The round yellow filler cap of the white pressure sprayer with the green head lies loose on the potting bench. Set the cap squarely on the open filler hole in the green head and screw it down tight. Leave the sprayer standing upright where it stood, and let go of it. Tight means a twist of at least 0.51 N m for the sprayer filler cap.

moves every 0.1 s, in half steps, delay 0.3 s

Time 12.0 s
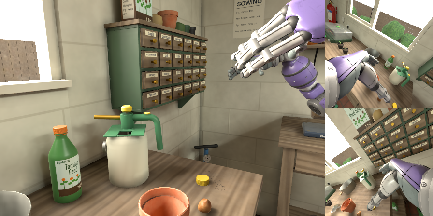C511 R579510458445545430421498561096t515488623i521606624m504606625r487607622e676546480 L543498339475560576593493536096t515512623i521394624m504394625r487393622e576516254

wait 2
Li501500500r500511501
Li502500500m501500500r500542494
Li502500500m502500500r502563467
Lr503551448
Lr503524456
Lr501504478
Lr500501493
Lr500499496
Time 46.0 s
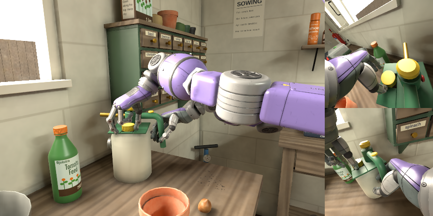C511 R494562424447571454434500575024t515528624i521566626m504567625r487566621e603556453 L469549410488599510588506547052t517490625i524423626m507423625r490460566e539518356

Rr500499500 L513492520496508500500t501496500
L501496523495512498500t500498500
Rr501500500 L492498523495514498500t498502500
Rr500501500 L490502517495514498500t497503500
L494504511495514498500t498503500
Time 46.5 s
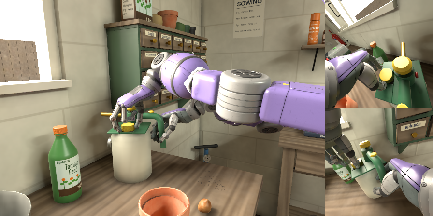C511 R494562424447571454434500575024t515528624i521566626m504567625r487565621e603556453 L472548414489599509590507544045t518482625i524422626m507421625r490460566e541517359

L496504506496508500500
Rr500501500 L499502503
hold
hold
L498502501t500497500i500504500m500503500
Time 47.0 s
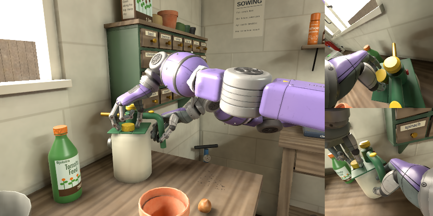C511 R494562424447571454434500575024t515527624i521566626m504567625r487566621e603556453 L470549417491599505594507534048t515485625i524422626m507421625r490460566e543516363

L496504502t500494500i500506500m500505500
Li500506500m500505500
Lt500499500i500506500m500505500
Li500506500m500505500
Li500502500m500505500
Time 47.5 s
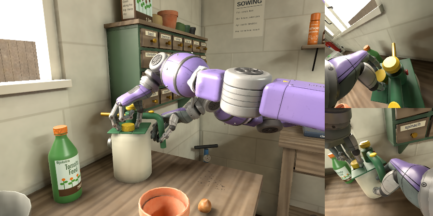C511 R495562425447571454434500575024t515527624i521566626m504567625r488566621e603556453 L470549417491599505594507535041t515482625i524427626m507426625r490460566e544516364

Lm500505500
Lt500498499i500503499m500501499
L499504498500498500500t501484497i499510498m499506498r500500499
L499502492500496500500t502471493i498516496m499512495r500500497
L496502485500494500500t503462488i497520494m499516494
L494502476500490500500r500500497
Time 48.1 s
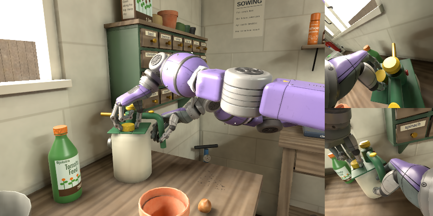C511 R494562424447571454434500575024t515527624i521566626m504567625r488566621e603556453 L470549417491599505593507535037t515483624i524431626m506431625r490460566e544516364

L493502473500488500500t503463488i497520494m500515494r500500497
L493502473500488500500
L493502479500490500500r500500497
L495502483498492501500
Lr500499497
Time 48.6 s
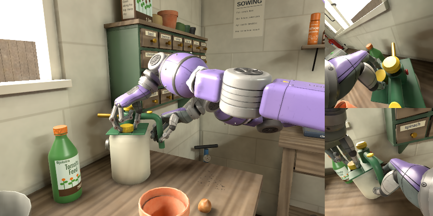C511 R494562424447571454434500575024t515527624i521566626m504567625r488566621e603556453 L469549413490599505591506542034t516481624i524431626m506432625r490459561e542516361

hold
hold
Lt502463488r500499498
hold
L497502499500506500500
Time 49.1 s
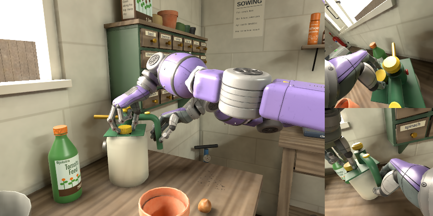C511 R494562424447571454434500575024t515527624i521566626m504567625r488566621e603556453 L468549411490599505589507545034t516481624i524431626m506432625r490459558e542516361

L499502498500514500500
L499502498500522500500
L499502498500524500500
L500502500498524501500
L500502500497524499500t498464488i497521493r500499500
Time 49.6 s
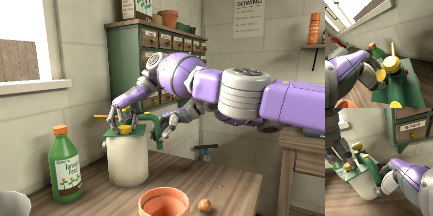C511 R494562424447571454434500575024t515527624i521566626m504567625r488566621e603556453 L468549411491599505592507538034t517481624i524431626m506432625r490458556e539517356

L500502500497526499500
L500502500497526499500
L500502500496526500500t494464488i498522493
Rt499503500 L501502502496526500500t492464488m500513495
Rt499504499 L501502502498520501500t490464488
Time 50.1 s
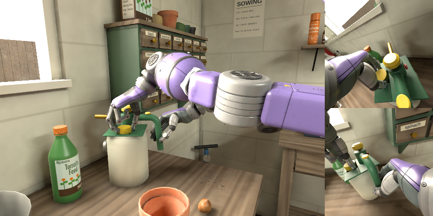C511 R494562424447571454434500575026t516526625i521566626m504567625r488566621e603556453 L468549410492600506598507520034t521481625i523430626m506433625r490457556e536518349

Rt499505499 L500502500500514500500
Rt499506499 L500502500498512501500t489464487
Rt499507499 L500502500497512499500
Rt499508499 L502502499497512499500t487464487
Rt499508498 L501502497498512501500
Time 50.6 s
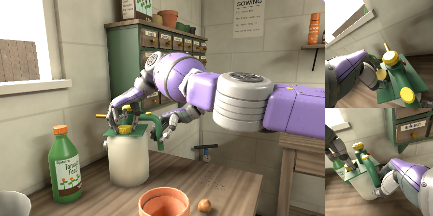C511 R494562424447571454434500575028t515524625i521566626m504567625r488566621e603556453 L468549411493600505600507505034t522480624i523430626m505434625r490457556e535518346

Rt499509498 L501502497498512501500t486464487
R500500500t499510498 L500500500500500500500
Lt484464487
Rt499510498
hold
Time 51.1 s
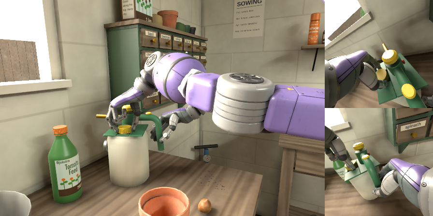C511 R495562424447571454434500575027t515525625i521566626m504567625r488566621e603556453 L468549411493600505600507500034t522480624i523430626m505433625r490457556e535518345

hold
R500500500t499510497 L500500500500500500500
hold
hold
hold
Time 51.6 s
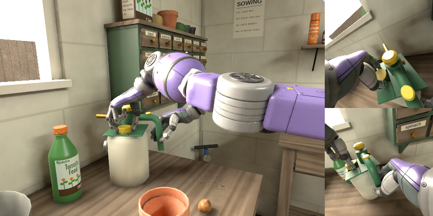C511 R495562423447571454434500575025t515527625i521566626m504567625r488566621e603556453 L468549411493600505600507503034t520480624i523430626m505433625r490457556e535518345

Rt500508498
Rt500502499i500505500m500505500r500505500 L500500500496500500500t491480495i500513497m501508497
Rt500495499i500511499m500510500r500511500 L500500500491490499500t499498500i500501500m500501500
R501496506t500486500i500515500m500515500r500513501 L500500500493480499500t500501500i500499500m500499500
R507490510t500479500i500517500m500517500r500514501 L500500500500472500500t500501500i499498500m500498500
R514482513t500480500i500513500m500513500r500514500 L500500500505470502500t500501500i499498500m500498500
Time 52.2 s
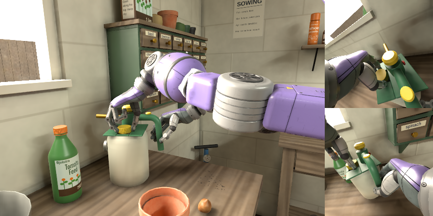C511 R495562423447571454434500576030t515527624i521571626m504571625r488571621e603556453 L468549411493600503599507507035t520481625i524430626m505432625r490457556e536518349

R525468522t501488501 L499500503508472503500t500502500i499498500m500498500
R533458532 L499492503506480504500t499506500i500493500m500492500r500501503
R541450541 L499478503503490501500t497510499i501489499m500487500r500502506
R546448548 L500456500501498502500t496507499i501491499m501489500r500503507
R551452552 L503434501503500503500t497502500r500502506
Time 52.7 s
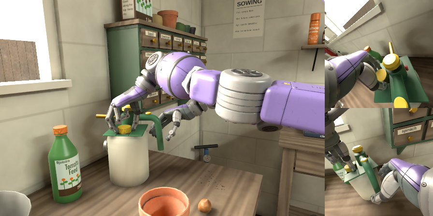C511 R499557428446571454435500576070t515504625i521589625m504589625r488590622e606554457 L468549411491600504595507530044t519485625i523425626m505428625r490457557e539516356

R547458554 L506418498506500508500i500499500r500501504
R543464549 L512410493507500512500t499498500
R536470543 L525412483508500514500
R530476535 L546422470511500515500r500500501
R522482525 L563438458512500517500
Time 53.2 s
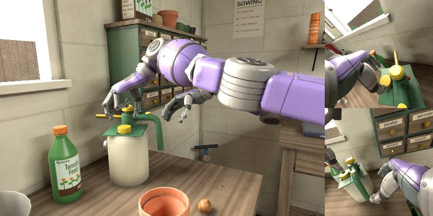C511 R511545441446571454434500576071t515504625i521589625m504589625r488590622e615550467 L469532411486599508594511532059t515491624i524416626m506417625r490460565e540508355

R512490512 L565454455509500516500
L561466459507500512500
L551474467506500508500
R498502501 L538480477505500507500
L519490488
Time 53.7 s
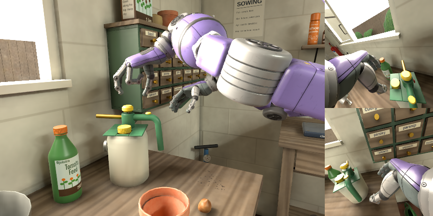C511 R516541446447571454434500575071t515504625i521589625m504589625r488590622e619548471 L482517402472595516592521533058t515490624i523416626m506417625r490460566e536504334

hold
L500502500
hold
hold
hold
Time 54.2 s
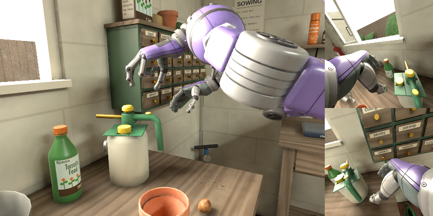C511 R516541446447571454434500575071t515504625i521589625m504589625r488590622e619548471 L487514399469593518591524534058t515490624i523416626m506417625r490460566e535504329

hold
hold
hold
hold
hold
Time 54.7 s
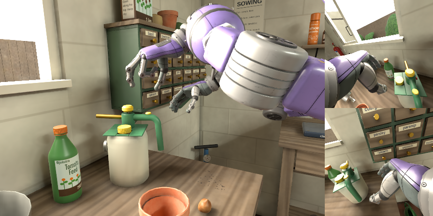C511 R516541446447571454434500575071t515504625i521589625m504589625r488590622e619548471 L487514399469593518591523534058t515490624i523416626m506417625r490460566e535504329

hold
hold
hold
hold
hold
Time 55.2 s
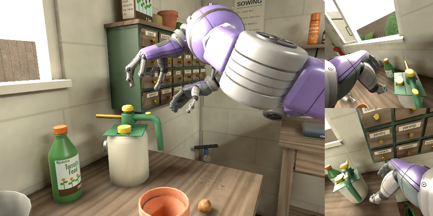C511 R516541446447571454434500575071t515504625i521589625m504589625r488590622e619548471 L487514399469593518591523534058t515490624i523416626m506417625r490460566e535504330

done
